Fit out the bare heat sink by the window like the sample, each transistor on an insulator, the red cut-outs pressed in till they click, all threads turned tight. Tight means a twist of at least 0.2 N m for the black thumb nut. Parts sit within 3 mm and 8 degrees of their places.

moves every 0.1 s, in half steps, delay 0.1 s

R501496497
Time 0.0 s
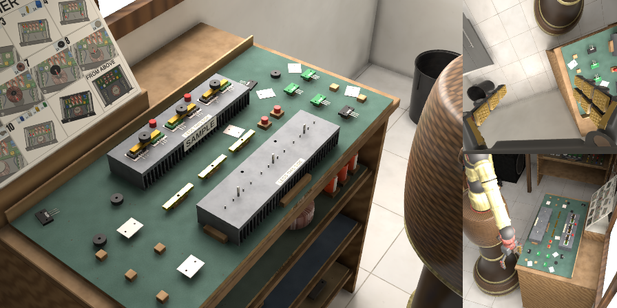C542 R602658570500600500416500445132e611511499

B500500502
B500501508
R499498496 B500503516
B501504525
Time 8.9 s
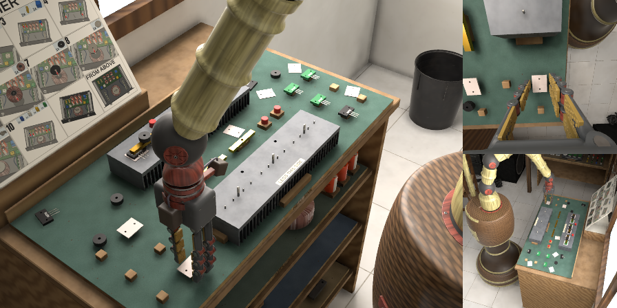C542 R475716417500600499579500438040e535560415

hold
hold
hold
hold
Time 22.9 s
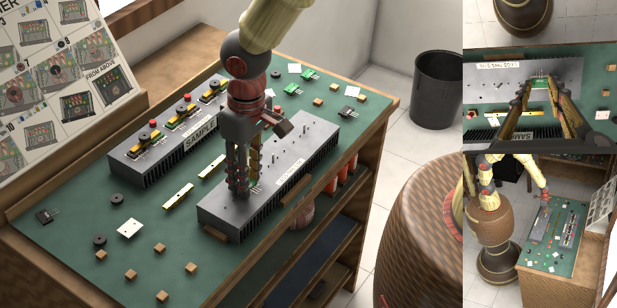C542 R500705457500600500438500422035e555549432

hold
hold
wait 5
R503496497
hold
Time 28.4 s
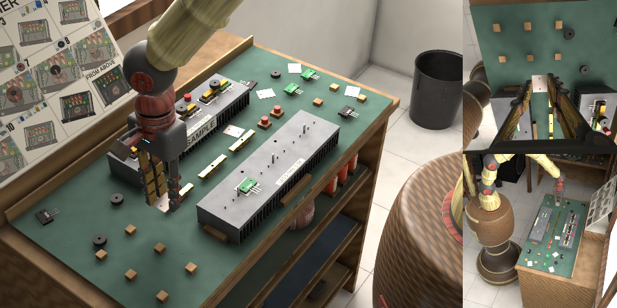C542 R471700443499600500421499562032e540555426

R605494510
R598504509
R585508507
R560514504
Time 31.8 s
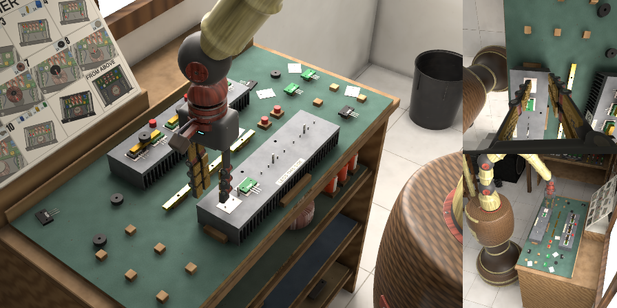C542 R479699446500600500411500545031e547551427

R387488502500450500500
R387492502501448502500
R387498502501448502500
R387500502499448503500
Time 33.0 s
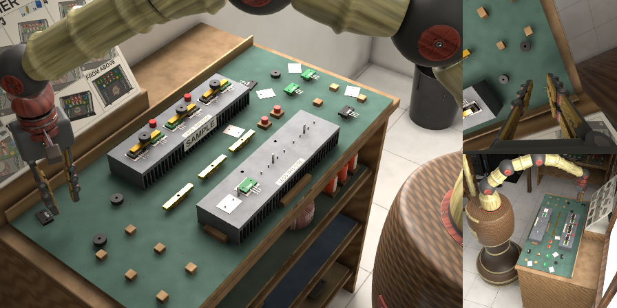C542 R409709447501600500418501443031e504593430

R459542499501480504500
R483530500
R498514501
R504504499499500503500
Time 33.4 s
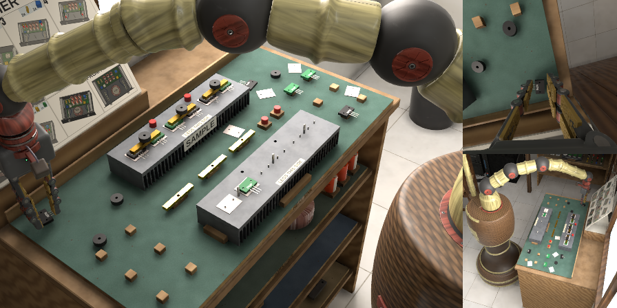C542 R404715447500600500422500437031e500602430

R502496499
hold
hold
R504502499
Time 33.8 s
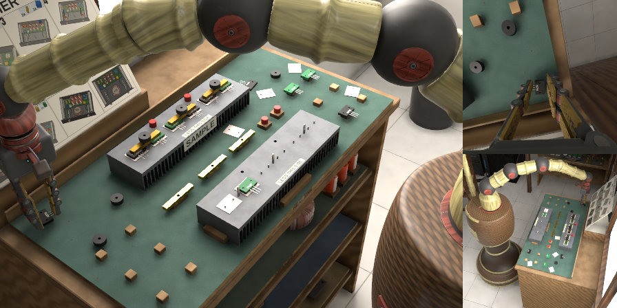C542 R404715447500600500422500437031e500602430

R506506498
R506510498
R504508499
R502506499
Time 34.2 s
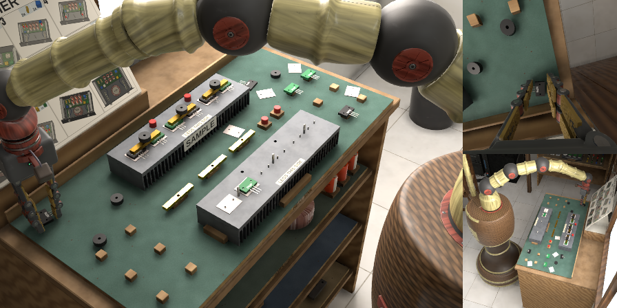C542 R405718447500600500422500437031e500603430

R502504499
R504502499
hold
hold
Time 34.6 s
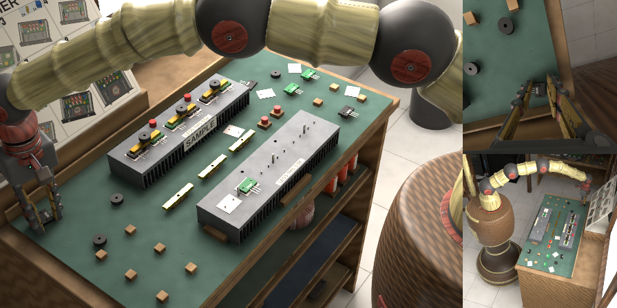C542 R404718447500600500422500437031e499604430

R504496499503500501470
hold
R504496499500500500500
hold
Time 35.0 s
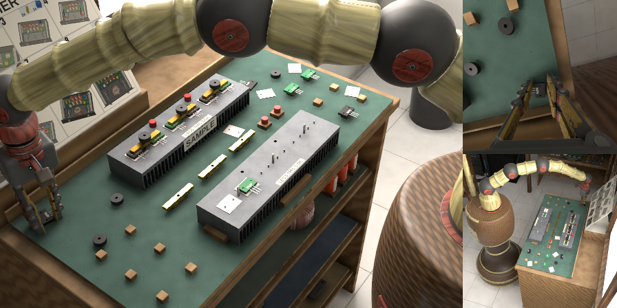C542 R405718447500600500422500437030e499603430

hold
hold
hold
hold
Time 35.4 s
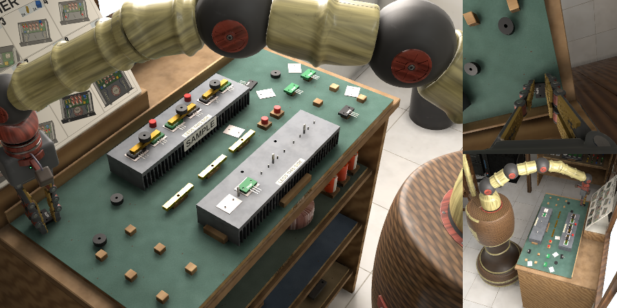C542 R405719447500600500422500437022e499604430

hold
hold
hold
hold
R504482499
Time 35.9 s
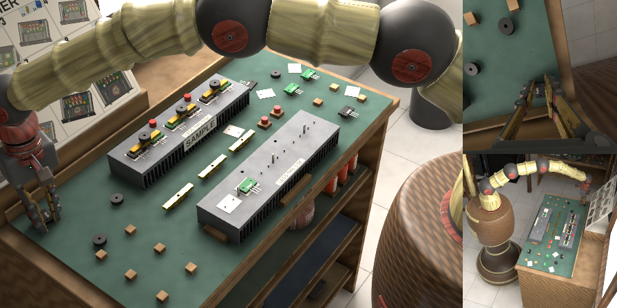C542 R405718447500600500422500437021e499604430

R510466498500504500500
R532448498500514500500
R559442496500524500500
R584446495500536500500
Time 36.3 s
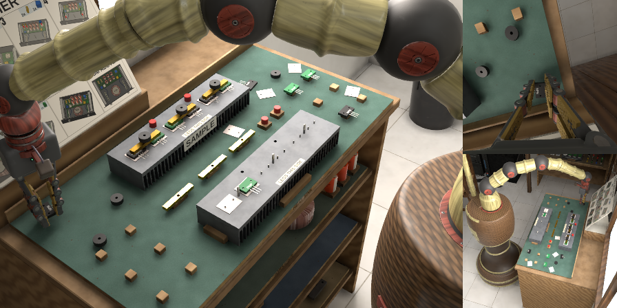C542 R412709447499600500415499447021e504593430

R600454493500544500500
R608466492499548498500
R610470491499548498500
R610476491500550496500
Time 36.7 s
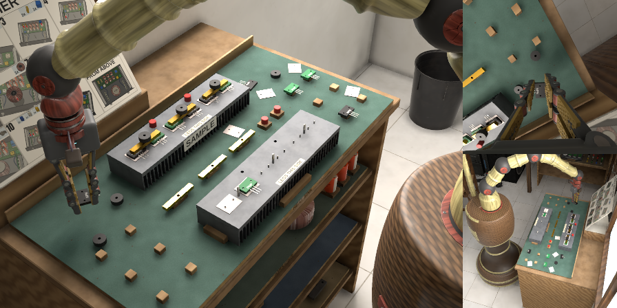C542 R431704446499600500404499473021e518574428

R611478493501550497500
R613484492499550498500
R615486491499552498500
R613488492499552498500
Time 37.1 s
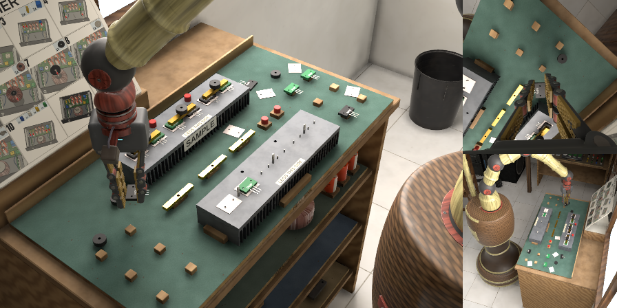C542 R456700444499600501401499514021e532561427

R613490492499550498500
R613494492499550498500
R610496491499550498500
R602502492501546497500
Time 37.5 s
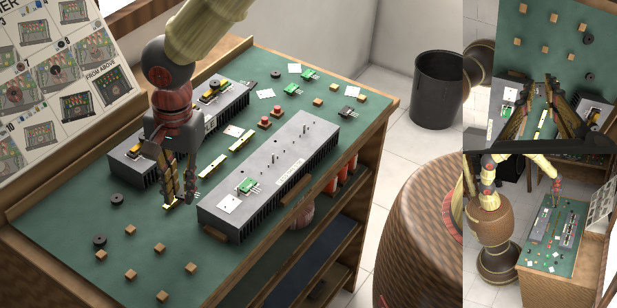C542 R475700443499600500410499543021e545553426

R588508493501540497500
R561512495499528498500
R537512496499516498500
R516508498
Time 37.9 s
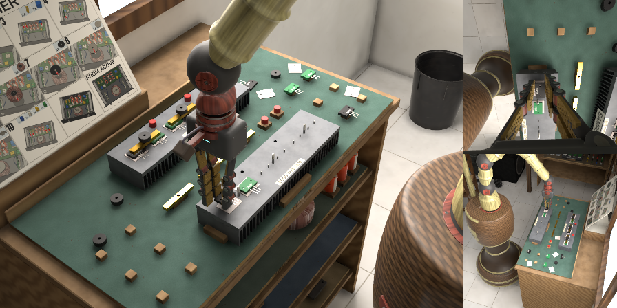C542 R489702442500600500421500561021e551550425

R506502500
R502498499500500500500
Re493494503
hold
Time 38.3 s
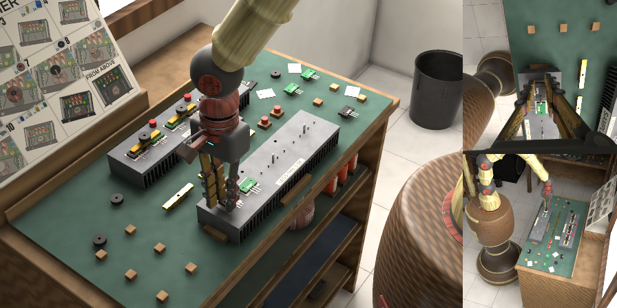C542 R489703442501600500422500562021e551550425

hold
R502496499
R502498499
R503502501
R504504500499500503500
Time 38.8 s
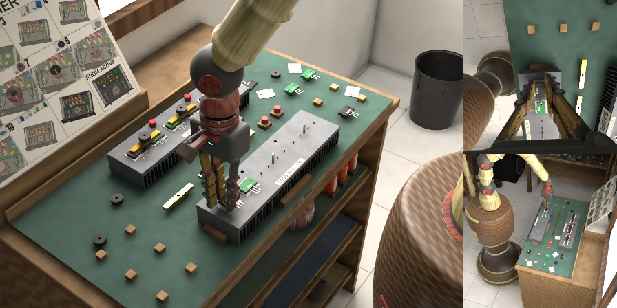C542 R489703442500600500421500562021e550550425

R504506499
R504504499
R502506499
R502504499
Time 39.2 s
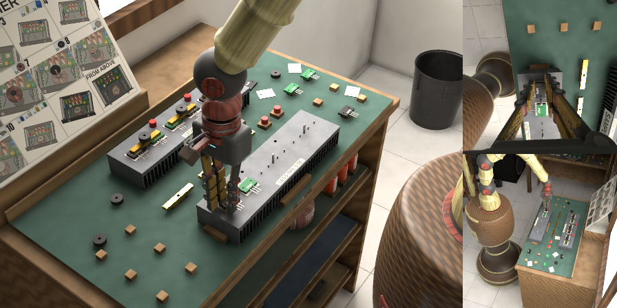C542 R490705442499600500421500562021e550551426

hold
R502498499
hold
hold
R502498499500500500510
R502498499500500500506
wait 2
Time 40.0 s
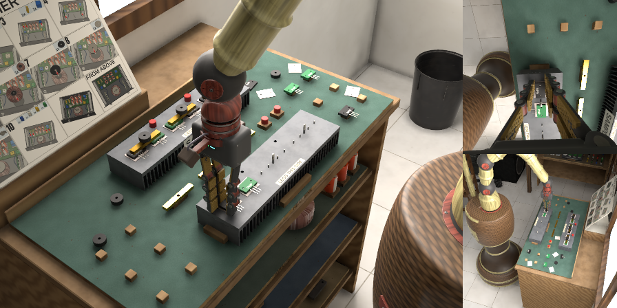C542 R489705442500600500422500562025e549551426

hold
hold
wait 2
R502486499
R500474500500500500493
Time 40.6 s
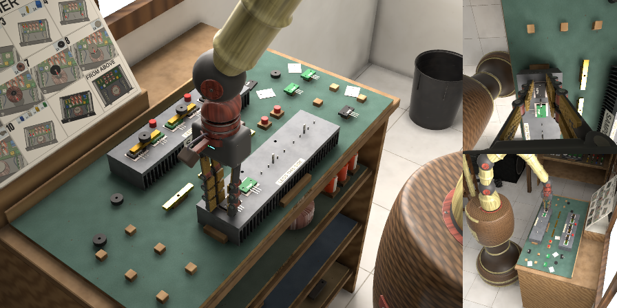C542 R490705442500600500422500562027e550551426

R485466512
R469472525
R448488542
R436504551502500499500
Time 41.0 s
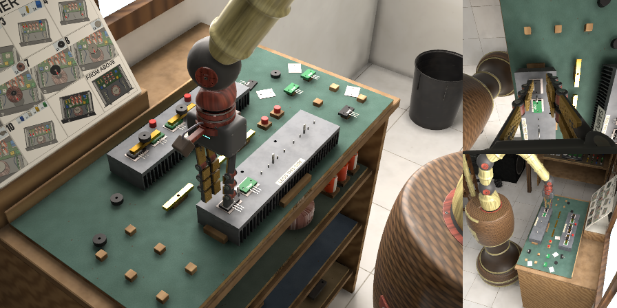C542 R485700446500600500421500562027e548551428

R433518554
R436526551
R448534542
R460538531
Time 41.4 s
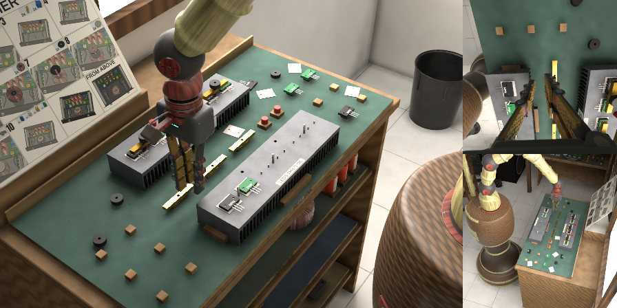C542 R471705457501600500421501562020e537559434

R479534517
R492524507
R498510501
R502502499
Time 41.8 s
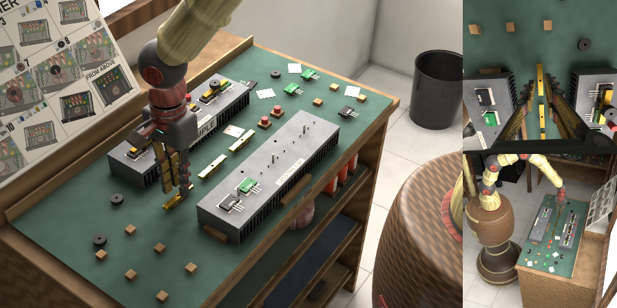C542 R467712460500600500422500562020e533564436

hold
R504498499
hold
R503500497
R501504497
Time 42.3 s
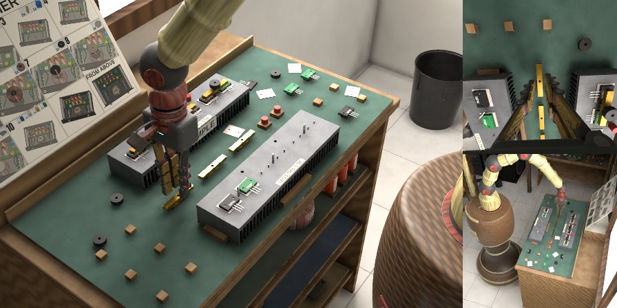C542 R467712460500600500422500562020e533564436

R501510497
R502510499
R502508499
R502506499
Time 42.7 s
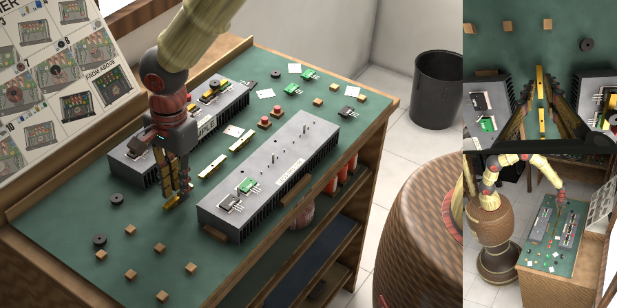C542 R467715460500600500421500562020e532566437

R502504499
hold
hold
R504496499500500500480
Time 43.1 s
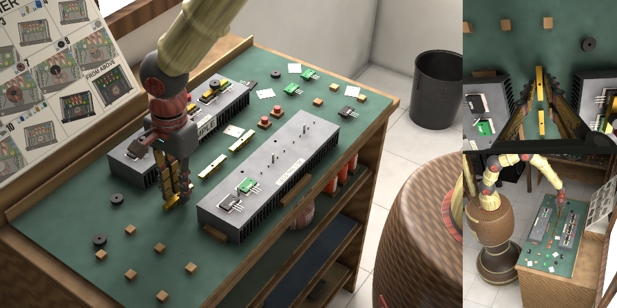C542 R467716460500600500421500562020e531566437

hold
hold
hold
hold
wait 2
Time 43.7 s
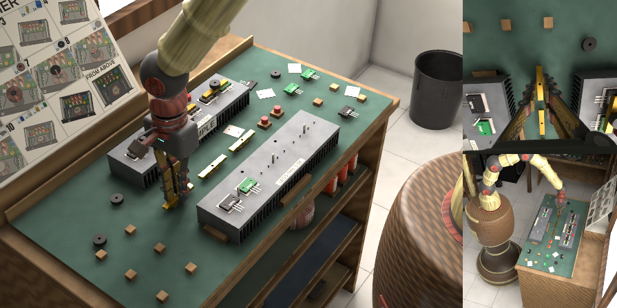C542 R467716460500600500421500562012e531566437

hold
hold
hold
hold
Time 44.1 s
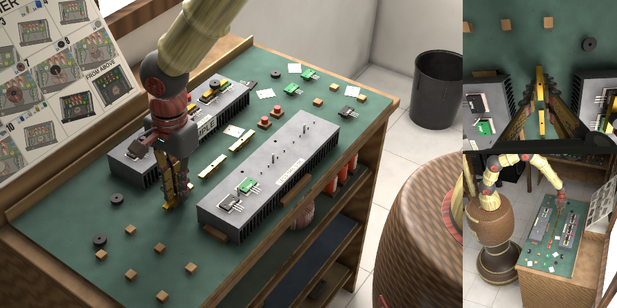C542 R467716460500600500421500562011e531566437

hold
R502482499
R504468499
R513446495
R529434491
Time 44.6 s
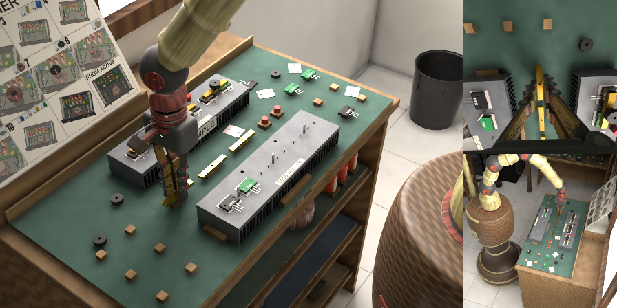C542 R468711460500600500421500562011e534563436

R550430485
R571440478
R584454473
R588466472
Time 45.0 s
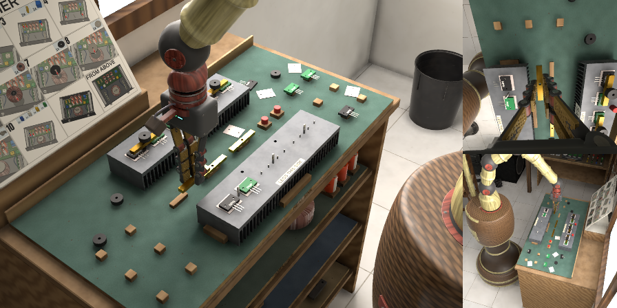C542 R482698455499600501421499562011e547552431

R584482473
R575494477
R554504483
R532506489
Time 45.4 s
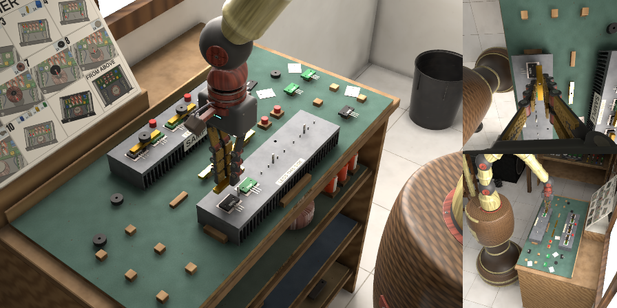C542 R495698451500600501421499562011e557547428

R516504496
R507500497
hold
R504496499
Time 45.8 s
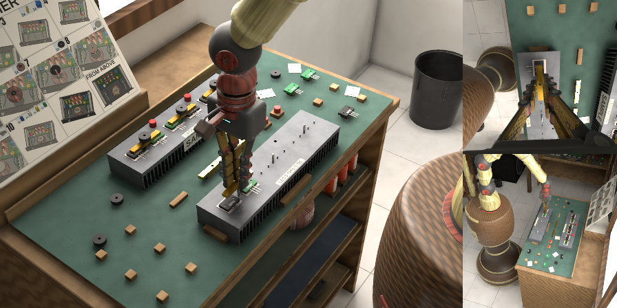C542 R496698451500600500421500562011e557547428

hold
R502498499
R502502499
R502506499
R503506501
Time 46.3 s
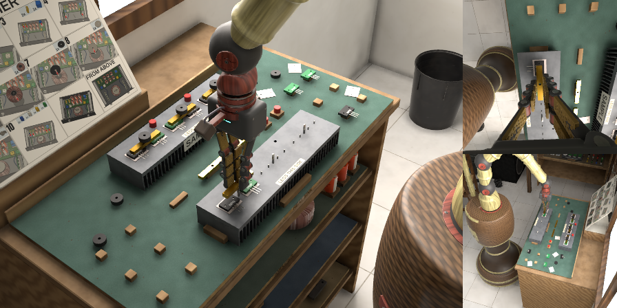C542 R496699451500600500421500562011e557547428

R502506499
R502506499
R502508499
R502508499
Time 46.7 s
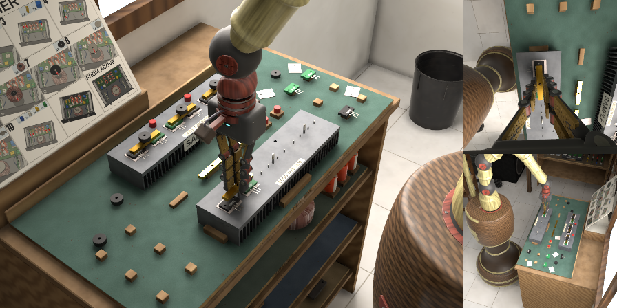C542 R496701451500600500421500562011e555548429

R502508499
R504508499
R504506499
hold
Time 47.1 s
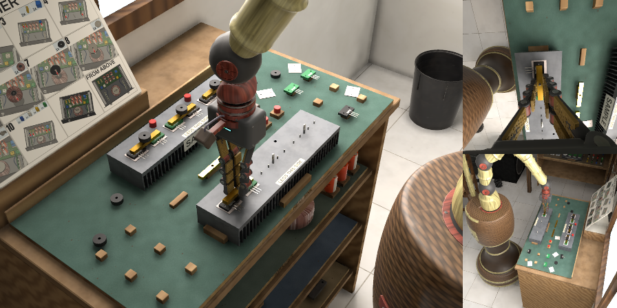C542 R496704451500600500421500562011e554549429

R502498499
hold
hold
R502498499500500500510
R502498499500500500506
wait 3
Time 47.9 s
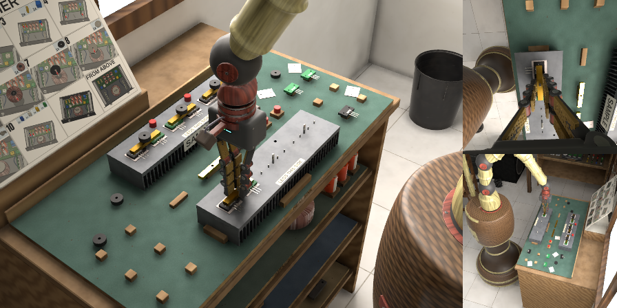C542 R496704451500600500421500562012e554550429

hold
hold
hold
R501482497
R503466501501496502515
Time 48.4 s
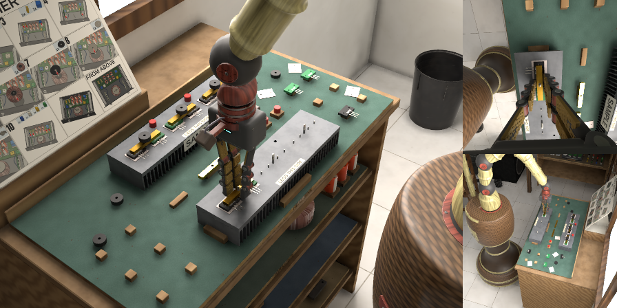C542 R496703451501600500421500562018e554549429

R505450517501486502500
R514448540500470500500
R518460573500448500500
R523480596500428500500
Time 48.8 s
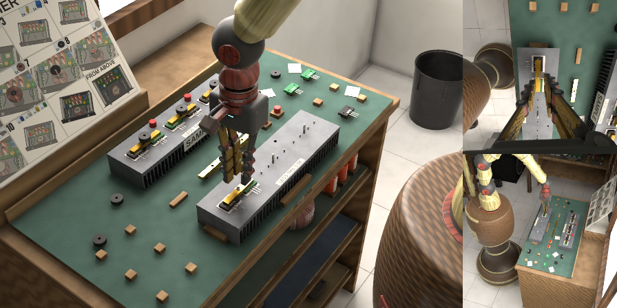C542 R498694459499600501411499545022e561545430

R526494610499420498500
R527500612501416497500
R527502612502416499500
R528502609503416501500
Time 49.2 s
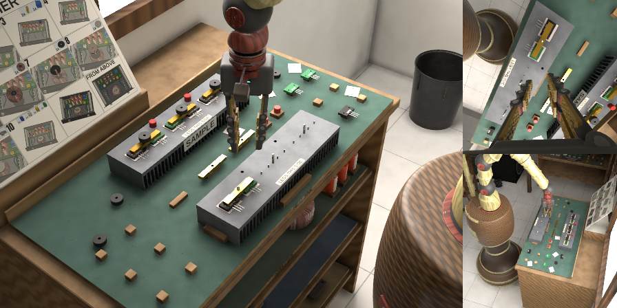C542 R503694482500600499401500489033e561547441

R528504609503416501500
R527506612503416501500
R527508612502416499500
R527508612502418499500
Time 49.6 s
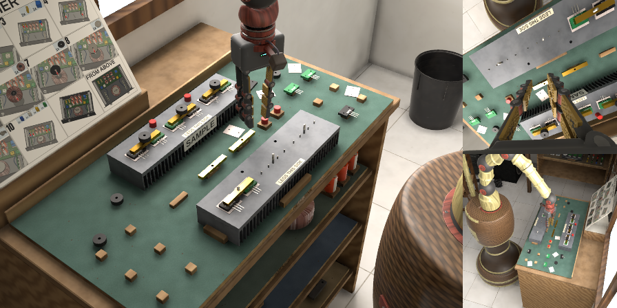C542 R508696505499600499423498436033e561552453

R526510610503418501500
R526512610503416501500
R526514610504416500500
R526516610504418500500
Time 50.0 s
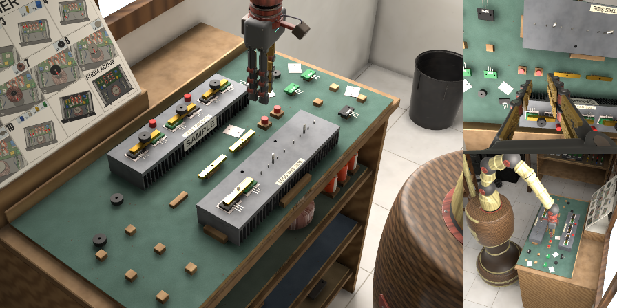C542 R513698524499600498464498407033e561558466

R525518608503418501500
R525520608502418499500
R525524608502418499500
R526528604503420501500
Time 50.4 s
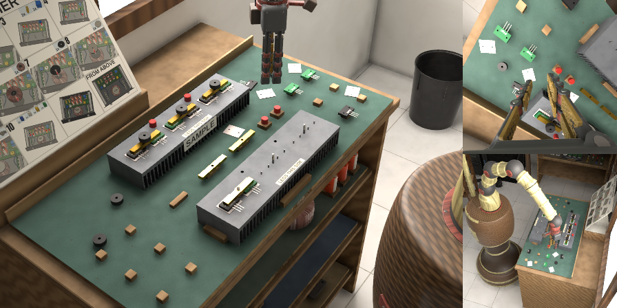C542 R518703550500600498527498404033e561568480

R524532594503430501500
R519536576503442501500
R511534549503460501500
R508528525502478499500
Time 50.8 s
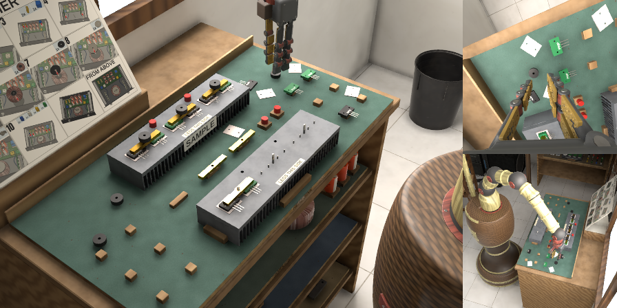C542 R522710565500600498562499422033e561579491

R503514507
hold
R501496497503500501500
hold
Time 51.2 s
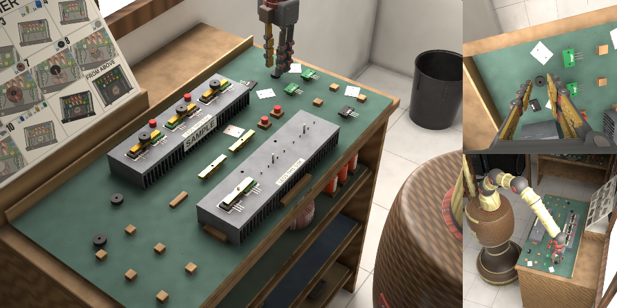C542 R522713567500600499567499425033e561581492

R502498499
R502500499
R501506497
R501510497
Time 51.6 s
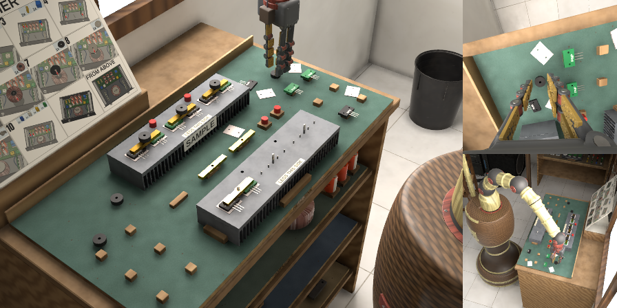C542 R522713567500600499567499425033e561581492

R501516497
R501514497
R501512497
R502506499
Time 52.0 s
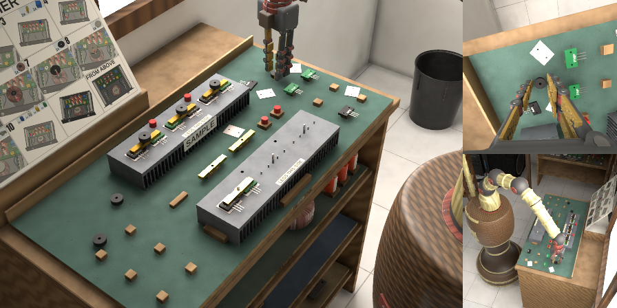C542 R522717567500600499567499425033e560583493

hold
hold
R503496497503500501468
hold
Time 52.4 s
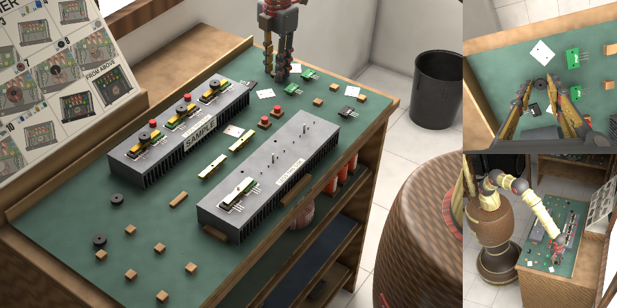C542 R522718567500600500567500425033e560583493

R503496497500500500500
hold
hold
hold
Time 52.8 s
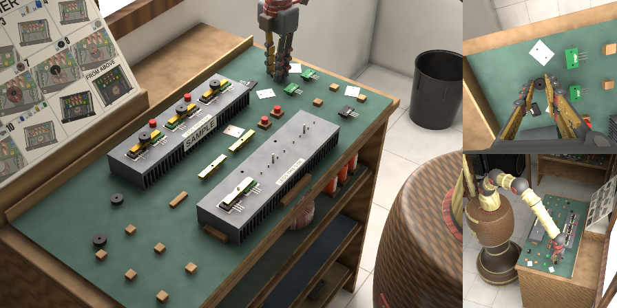C542 R522718567500600500567500425023e560583493

hold
hold
hold
hold
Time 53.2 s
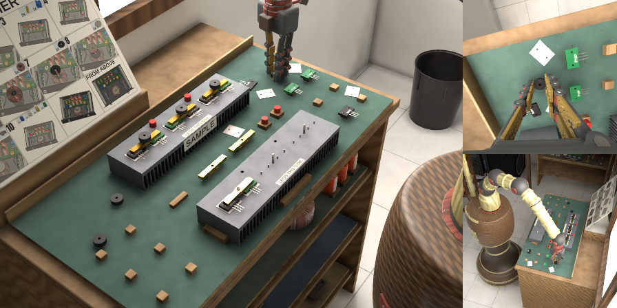C542 R522718567500600500567500425023e560583493

R501482497
R502466493500496500500
R496448474500488500500
R492442447500478500500
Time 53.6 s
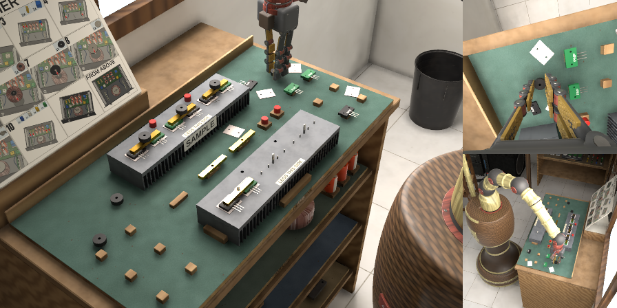C542 R522713565500600500569500428023e561579490

R484444422500468500500
R482450404500460500500
R479460397498456501500
R480468394497454499500
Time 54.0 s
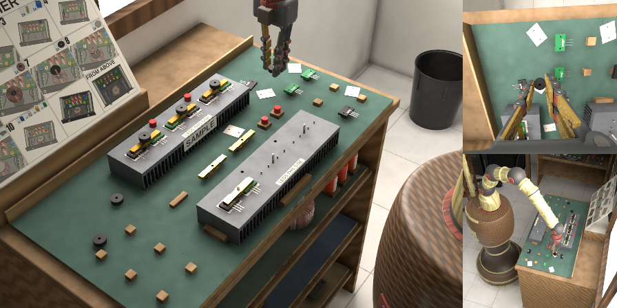C542 R518704550500600501583501444023e561567477

R478474395497454499500
R477476393498454501500
R478478390498454501500
R478480390498452501500
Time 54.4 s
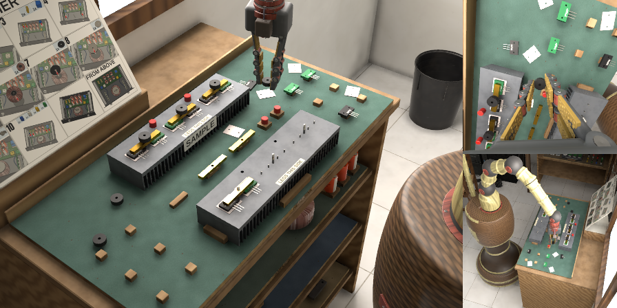C542 R513698526500600501598500478023e561558464

R478484390498452501500
R477484393498454501500
R479486392497454499500
R478488390498452501500
